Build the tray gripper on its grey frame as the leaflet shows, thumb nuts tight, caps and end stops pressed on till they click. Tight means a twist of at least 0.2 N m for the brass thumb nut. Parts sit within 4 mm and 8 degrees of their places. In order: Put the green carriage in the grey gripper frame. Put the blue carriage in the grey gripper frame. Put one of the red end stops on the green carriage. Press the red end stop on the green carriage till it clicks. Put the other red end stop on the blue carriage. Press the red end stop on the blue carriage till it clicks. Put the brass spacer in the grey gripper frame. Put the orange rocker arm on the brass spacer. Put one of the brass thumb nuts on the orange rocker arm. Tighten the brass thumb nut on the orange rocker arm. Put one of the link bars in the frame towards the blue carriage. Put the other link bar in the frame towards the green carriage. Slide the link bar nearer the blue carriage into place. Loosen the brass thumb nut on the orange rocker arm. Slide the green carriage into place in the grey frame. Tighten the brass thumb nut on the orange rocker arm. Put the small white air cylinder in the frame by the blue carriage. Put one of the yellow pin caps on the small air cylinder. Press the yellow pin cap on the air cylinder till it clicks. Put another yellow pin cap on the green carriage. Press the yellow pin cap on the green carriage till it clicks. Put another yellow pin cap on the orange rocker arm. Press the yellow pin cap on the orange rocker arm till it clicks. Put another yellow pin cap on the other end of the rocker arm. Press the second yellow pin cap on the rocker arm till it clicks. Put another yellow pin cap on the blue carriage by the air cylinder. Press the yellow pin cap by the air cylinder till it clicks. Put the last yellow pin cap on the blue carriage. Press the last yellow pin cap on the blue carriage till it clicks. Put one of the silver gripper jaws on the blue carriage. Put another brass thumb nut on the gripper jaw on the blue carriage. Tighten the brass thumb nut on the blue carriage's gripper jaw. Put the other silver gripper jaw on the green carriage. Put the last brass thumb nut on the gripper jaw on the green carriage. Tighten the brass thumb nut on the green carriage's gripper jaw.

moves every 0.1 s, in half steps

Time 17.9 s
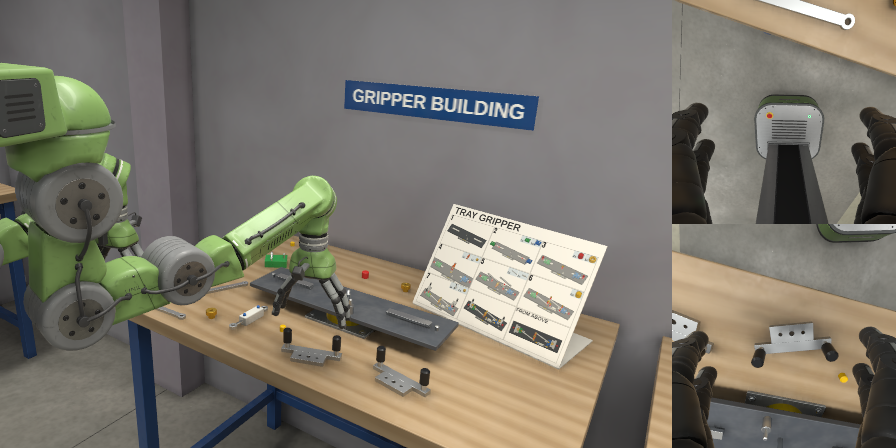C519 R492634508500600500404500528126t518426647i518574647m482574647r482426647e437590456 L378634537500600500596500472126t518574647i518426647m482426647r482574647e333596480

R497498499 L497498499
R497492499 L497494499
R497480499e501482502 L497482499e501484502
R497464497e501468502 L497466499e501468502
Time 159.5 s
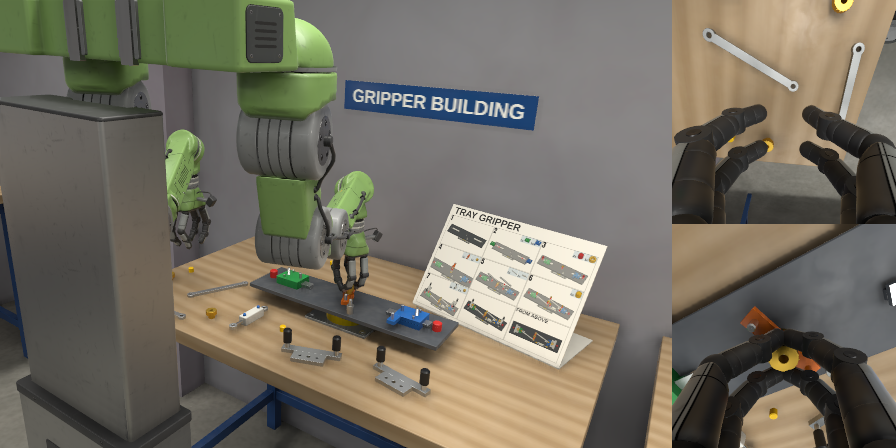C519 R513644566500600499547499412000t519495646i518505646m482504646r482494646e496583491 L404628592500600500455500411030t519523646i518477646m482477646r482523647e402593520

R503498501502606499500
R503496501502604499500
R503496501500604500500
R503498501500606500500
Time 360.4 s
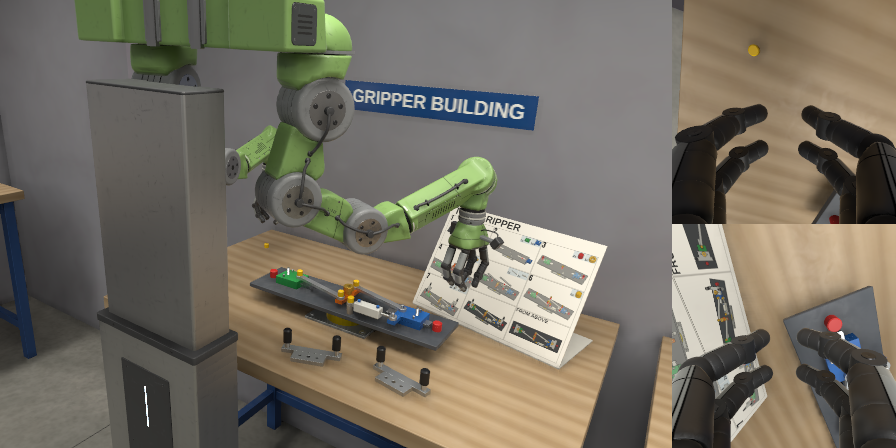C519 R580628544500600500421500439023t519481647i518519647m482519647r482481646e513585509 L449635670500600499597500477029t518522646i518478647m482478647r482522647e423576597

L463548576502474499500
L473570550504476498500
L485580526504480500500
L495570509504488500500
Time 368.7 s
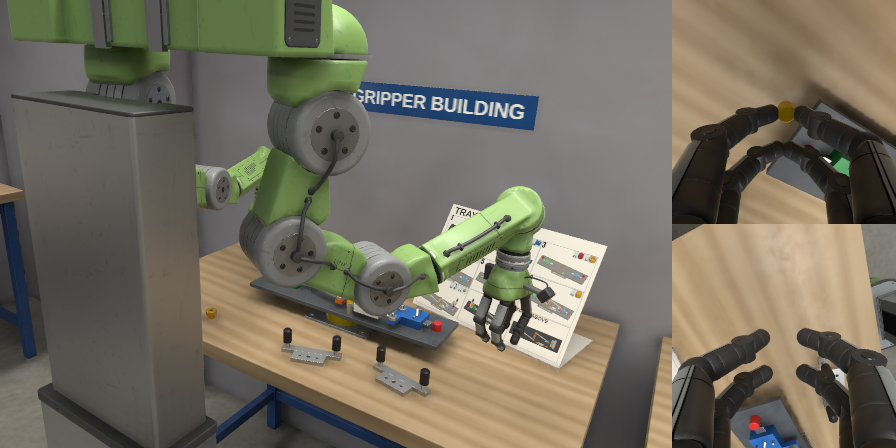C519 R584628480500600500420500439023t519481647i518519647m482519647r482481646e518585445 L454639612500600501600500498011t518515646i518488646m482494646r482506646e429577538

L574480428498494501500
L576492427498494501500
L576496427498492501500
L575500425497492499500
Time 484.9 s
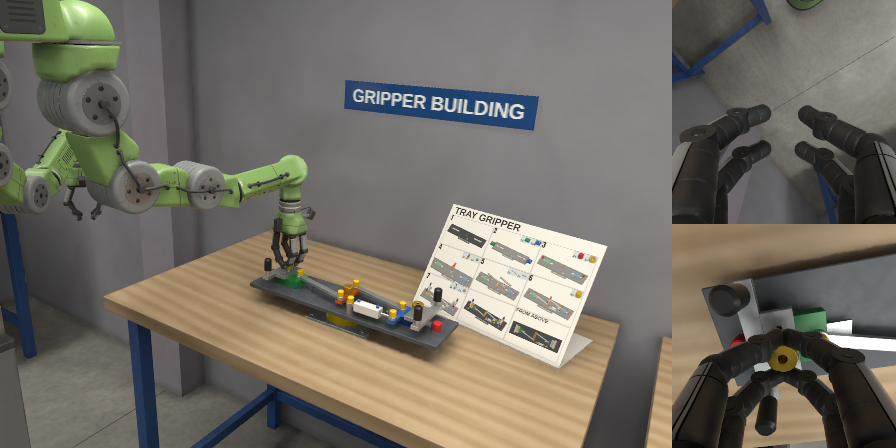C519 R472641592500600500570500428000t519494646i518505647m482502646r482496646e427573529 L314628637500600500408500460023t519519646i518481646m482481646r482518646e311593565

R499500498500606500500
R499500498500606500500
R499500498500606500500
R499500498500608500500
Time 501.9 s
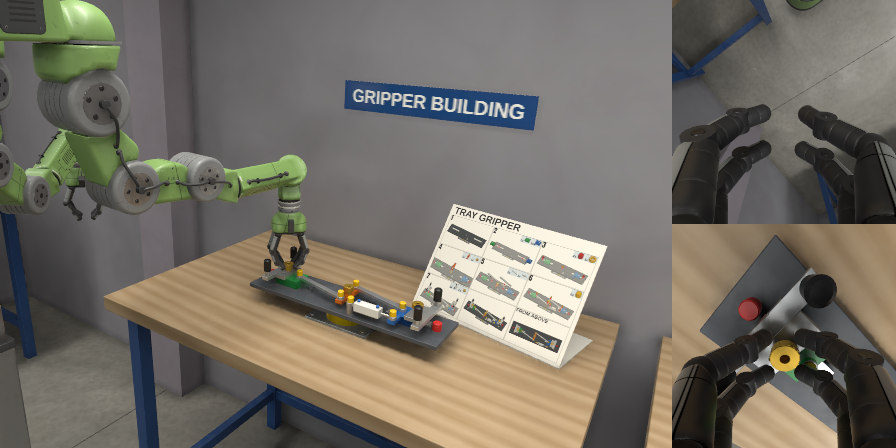C519 R471641592500600500597500523018t519483647i518517647m482517647r482483647e427568530 L314628637500600500408500460023t519519646i518481646m482481646r482518646e311593565

hold
Rt500505500i500495500m500494500r500505500
Rt500505500i500494500m500494500r500505500
Rt500505500i500494500m500494500r500505500
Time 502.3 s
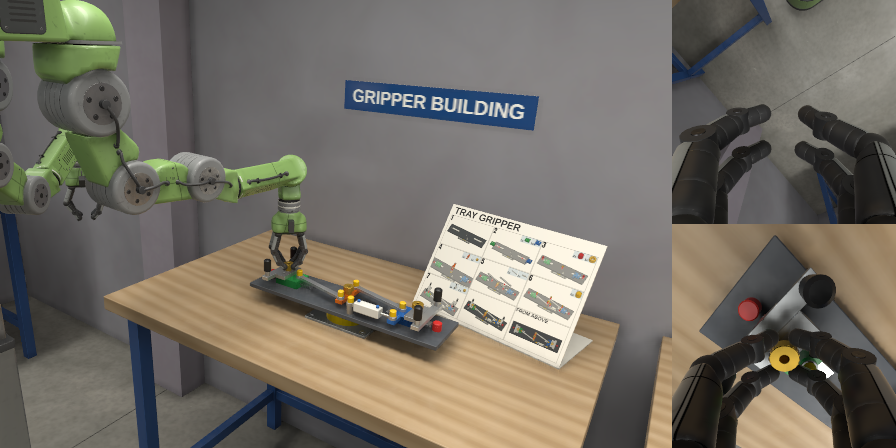C519 R471641592500600500597500523006t519489647i518511647m482511647r482488647e427568530 L314628637500600500408500460023t519519646i518481646m482481646r482518646e311593565

Rt500505500i500494500m500494500r500505500
Rt500505500i500495500m500494499r500505500
Rt500502499i500496498m500495497r500504498
Rt500506496i500489494m500488493r500511494
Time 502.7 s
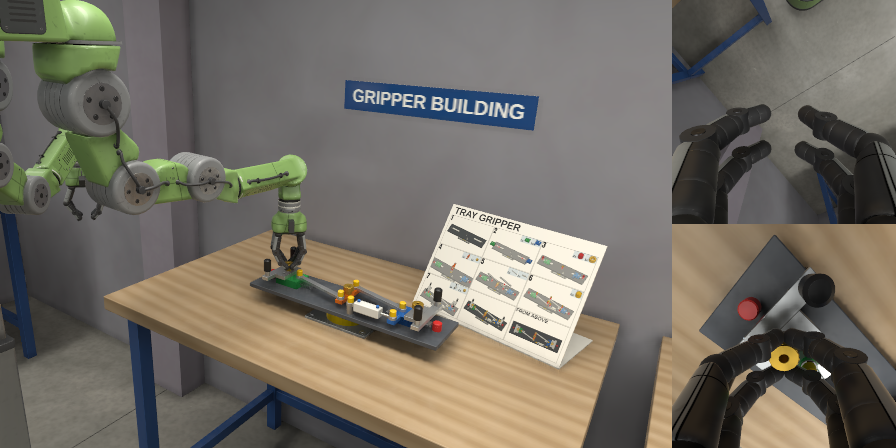C519 R471641592500600500597500523000t519493647i518507647m482507647r482492647e427568530 L314628637500600500408500460023t519519646i518481646m482481646r482518646e311593565

Rt500511494i500482490m500481490r500517491
R499498498500520500500i500483491m500483491
R502498499500562500500t499512494i500482490m500482490r500517491
R502498499502594499500t499510495i500484492m500484492r500515493
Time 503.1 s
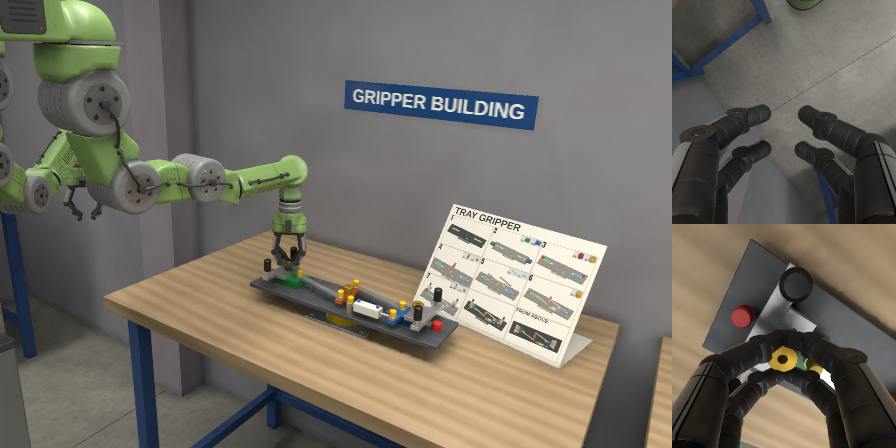C519 R472642592500600499600500493000t519496645i518503645m482505646r482494645e427569530 L314628637500600500408500460023t519519646i518481646m482481646r482518646e311593565

R499496498502606499500t499508496i500487494m500486493r500513494
R499498498500608500500t499509496i500487494m500484492r500514493
R500498500500608500500t499510495i500486493m500482491r500516492
R500498500500608500500t500511494i500485491m500481490r500517491
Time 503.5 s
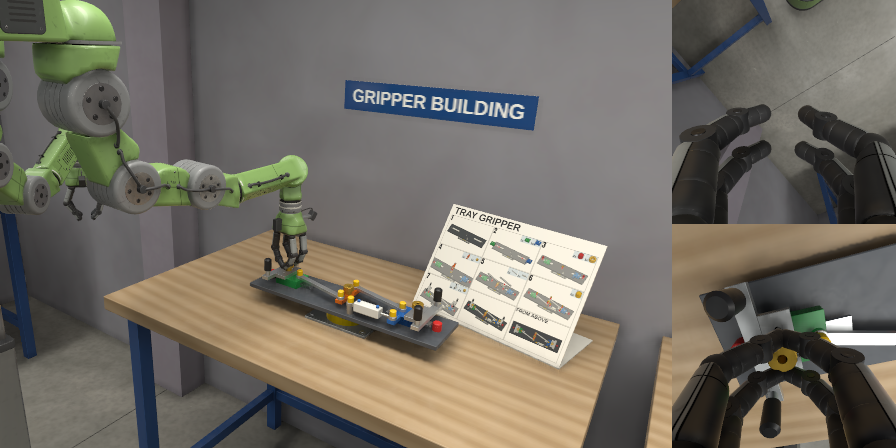C519 R472642592500600500564500424000t519496645i518502645m482505646r482494645e427572529 L314628637500600500408500460023t519519646i518481646m482481646r482518646e311593565

R497498499500610500500i500484491r500518491
R499498498500610500500
R500498500500608500500
R500498500499608498500e501504502
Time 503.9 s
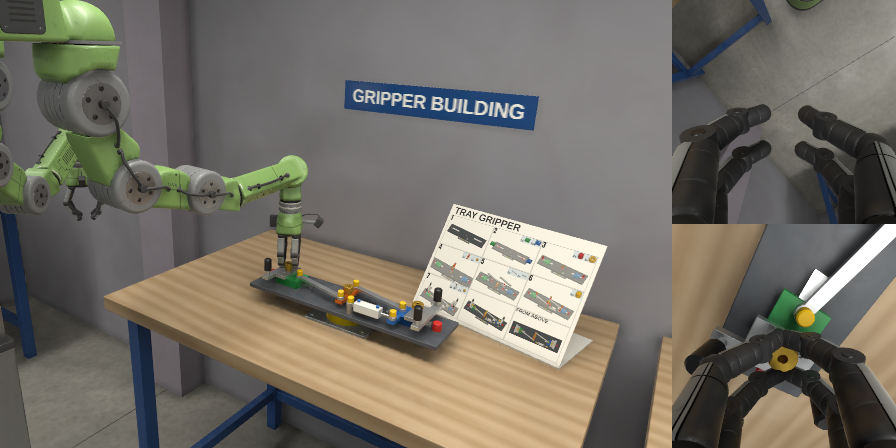C519 R472642592500600500488500401000t519496645i518503645m482505646r482495645e427575529 L314628637500600500408500460023t519519646i518481646m482481646r482518646e311593565

R500498500499608498500m500480490
R502498499500608500500
R502498499500608500500
R502498499499608498500
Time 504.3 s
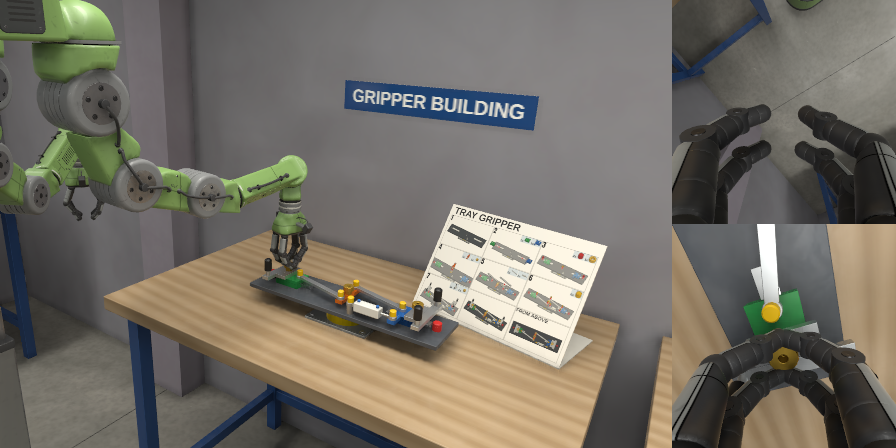C519 R472642592500600500420500439000t519496645i518503645m482503645r482497645e427577529 L314628637500600500408500460023t519519646i518481646m482481646r482518646e311593565

R501498497500608500500m500483491r500515492
R499498498500608500500
R501498497500608500500
R499498498500610500500
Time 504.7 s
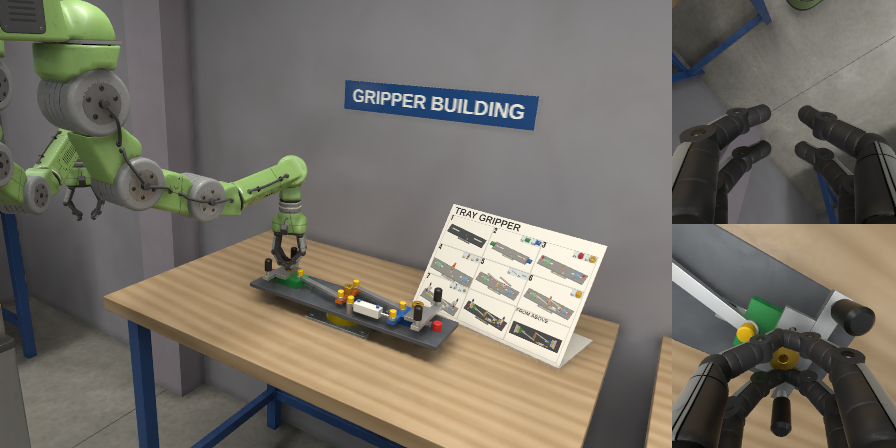C519 R472642592500600500401500516000t520496645i518503645m482503646r482497645e427579529 L314628637500600500408500460023t519519646i518481646m482481646r482518646e311593565

R499498498500608500500
R499498498500608500500
R501498497500608500500
R501498497500608500500
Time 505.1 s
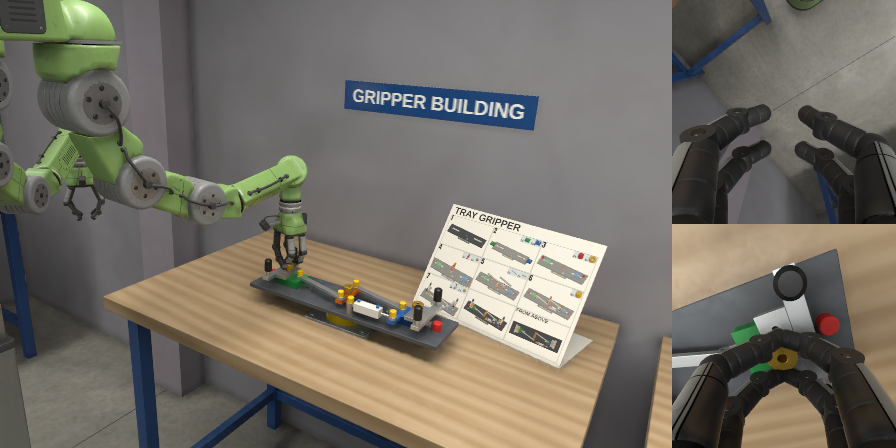C519 R472642592500600500443500582000t520496645i518502645m482503645r482496645e427582529 L314628637500600500408500460023t519519646i518481646m482481646r482518646e311593565

R499498498500608500500
R499498498500608500500
R499498498500608500500
R499498498500610500500
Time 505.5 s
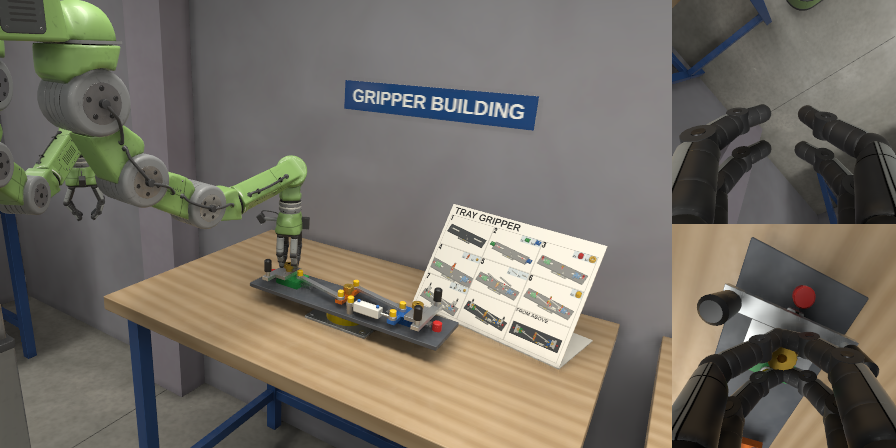C519 R472642592500600500520500598000t520495645i518501645m482502645r482496645e427583529 L314628637500600500408500460023t519519646i518481646m482481646r482518646e311593565

R499498498500610500500
R498498496500608500500
R498498496500608500500t499512494
R499498498500588500500
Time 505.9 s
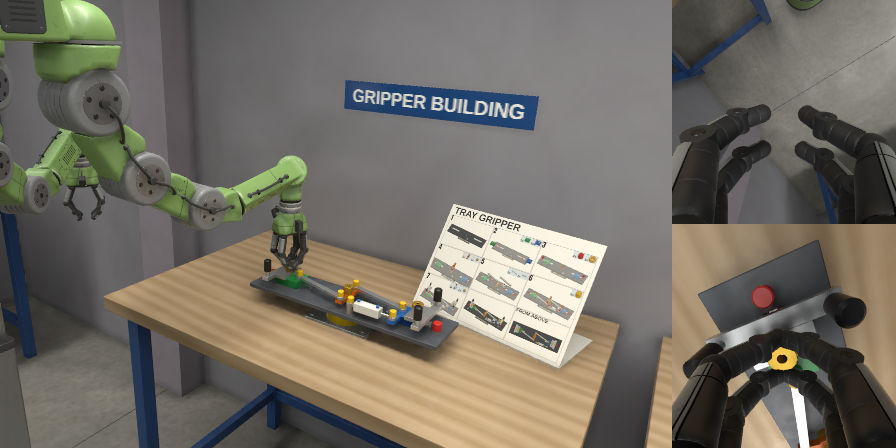C519 R472642592500600500584500554000t520495646i518501645m482502645r482496645e427584529 L314628637500600500408500460023t519519646i518481646m482481646r482518646e311593565

R499498498500546500500
Rt499510495i500488493m500486492r500513493
Rt499509496i500490495m500488494r500511494
Rt499508496m500489494r500510495
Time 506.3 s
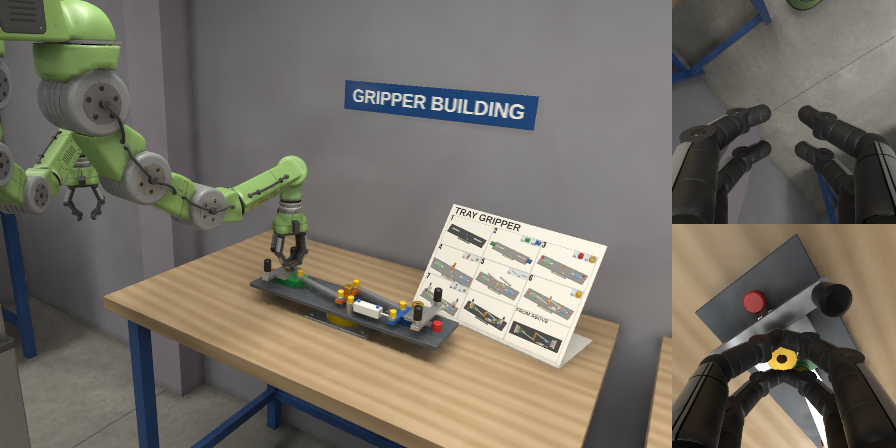C519 R472642592500600500590500544000t519495646i518502645m482502645r482496645e427584530 L314628637500600500408500460023t519519646i518481646m482481646r482518646e311593565

Rt499507497i500492496m500491496r500509496
Rt499500499i500500499m500500499r500501499
Rt499492500i500511501m500510501r500492501
Rt499488501i500515502m500515502r500488502
Rt499487502i500516503m500516502r500486502
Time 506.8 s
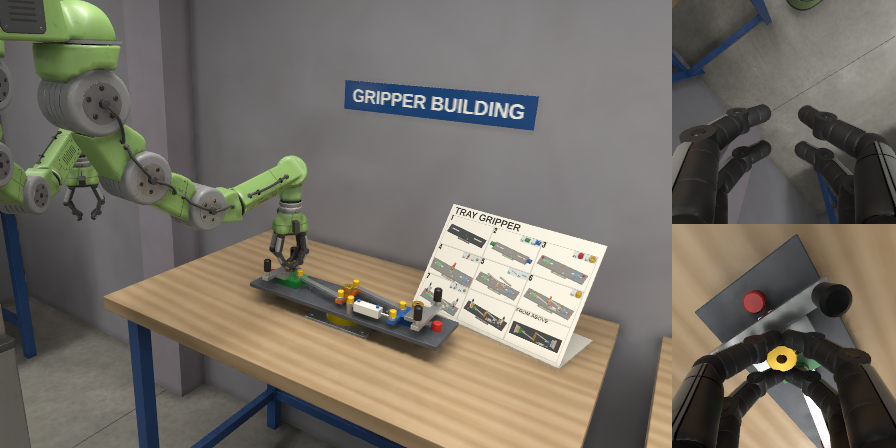C519 R472642592500600500590500544004t519489646i518509645m482509646r482491645e427584530 L314628637500600500408500460023t519519646i518481646m482481646r482518646e311593565

Rt500491501i500511502r500488502
Rt500498500i500504500m500503500r500494500
Ri500500499r500499500
R498498496500480500500t500502500i500498500r500502500
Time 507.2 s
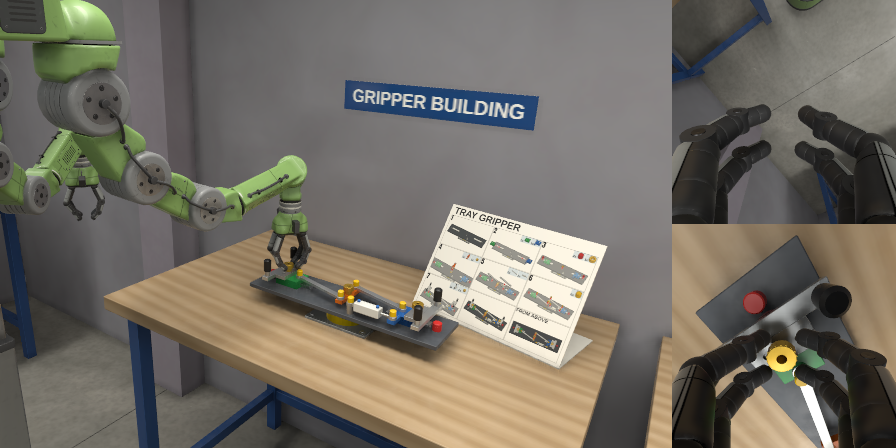C519 R472642592500600500590500544020t518482647i518518646m482518647r482481647e427584530 L314628637500600500408500460023t519519646i518481646m482481646r482518646e311593565

R498498496500438500500m500499500
R499496498500406500500
R499496498500394500500
R499496498502392499500
